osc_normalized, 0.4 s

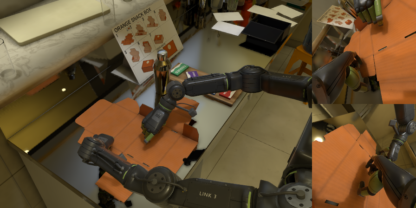R 584 -7 15, 24 1 -97, 2 100 2, 29, tips 16 16 107, 16 78 107, 6 44 74, -10 40 66, -22 39 60. L 688 160 2, 21 0 -98, -33 94 -7, 29, tips 16 -16 107, 16 -77 108, 6 -44 74, -10 -40 65, -22 -39 59. Base. Camera 115 620 911, 43 -60 -67, -82 -58 -1

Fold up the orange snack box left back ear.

[0.000, 0.002, -0.042, 0.000, 0.000, 0.000, 0.39, 0.000, 0.000, 0.000, 0.000, 0.000, 0.000, 0.000, 0.000, 0.000, 0.000, 0.000, 0.000, 0.000, 0.000, 0.000, -0.002, 0.000, 0.001, 0.000, 0.000, 0.000, 0.39, 0.000, 0.000, 0.000, 0.000, 0.000, 0.000, 0.000, 0.000, 0.000, 0.000, 0.000, 0.000, 0.000, 0.000, 0.000, 0.000, 0.000, 0.000]
